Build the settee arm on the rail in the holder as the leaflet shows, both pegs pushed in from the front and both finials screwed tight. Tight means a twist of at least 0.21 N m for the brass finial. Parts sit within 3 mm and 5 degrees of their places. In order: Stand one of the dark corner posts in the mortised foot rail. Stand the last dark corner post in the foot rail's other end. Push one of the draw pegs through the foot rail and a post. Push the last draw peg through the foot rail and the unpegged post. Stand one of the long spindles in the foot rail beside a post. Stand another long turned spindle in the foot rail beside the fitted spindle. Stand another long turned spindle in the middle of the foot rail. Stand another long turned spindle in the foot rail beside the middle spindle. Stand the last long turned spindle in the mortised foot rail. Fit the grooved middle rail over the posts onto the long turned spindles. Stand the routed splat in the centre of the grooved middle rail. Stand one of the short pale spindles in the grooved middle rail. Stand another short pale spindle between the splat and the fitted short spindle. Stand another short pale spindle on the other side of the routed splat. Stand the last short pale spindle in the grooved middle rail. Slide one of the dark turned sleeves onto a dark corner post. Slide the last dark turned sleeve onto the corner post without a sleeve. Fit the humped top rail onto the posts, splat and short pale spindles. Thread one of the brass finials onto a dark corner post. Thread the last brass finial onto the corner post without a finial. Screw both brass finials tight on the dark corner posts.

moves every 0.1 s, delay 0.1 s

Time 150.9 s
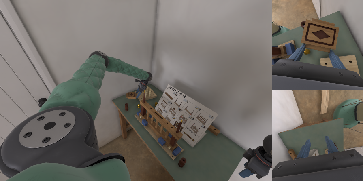C538 R621651293500600500418500443050e677552188 L502681460451584476497527596079e442568407

L524469467479526497500
L523470467478525496500
L523470466477525496500e522497503
L524470467477524495500e524495503
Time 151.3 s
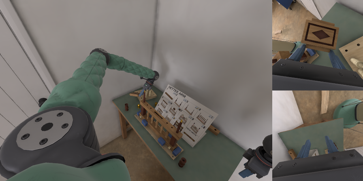C538 R621651293500600500418500443050e677552188 L512669447446578470534553578079e444563407

L524470468478523495500
L524470468477523494500
L525469467476523494500
L523470469477521494500
